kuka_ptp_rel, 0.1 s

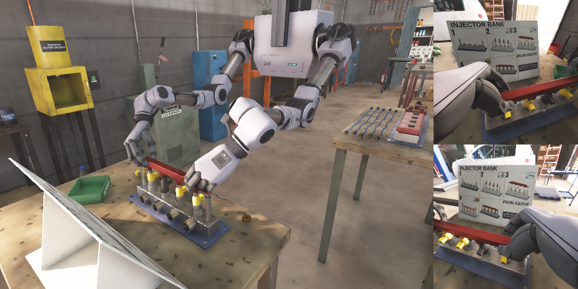R joints 48 -7 57 25 -64 11, 730 -84 150, -2 59 -81, 100 4 0, 17, tips 15 31 124, 22 63 125, 5 63 125, -11 40 62, -27 38 56. L joints 43 -4 64 25 -66 15, 722 124 150, 3 -59 -81, -100 -4 0, 17, tips 15 -31 124, 22 -63 125, 5 -63 125, -11 -40 61, -27 -38 56. Torso joints 527. Base. Camera 1101 565 495, -67 -63 -38, -68 74 -3

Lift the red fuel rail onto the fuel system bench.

R: PTP_REL {A1 -1.87, A2 -0.31, A3 4.83, A4 -0.86, A5 -2.78, A6 1.31}
R: GRIP(1.9)
R: SET_middle({middle_x 0.0, middle_y -1.6, middle_z -0.6})
R: SET_ring({ring_x 0.0, ring_y 0.0, ring_z -1.7})
R: SET_little({little_x 0.0, little_y 0.0, little_z -0.9})
L: PTP_REL {A1 -1.65, A2 -0.27, A3 4.22, A4 -0.69, A5 -2.41, A6 1.12}
L: GRIP(2.3)
L: SET_ring({ring_x 0.0, ring_y -1.0, ring_z -1.0})
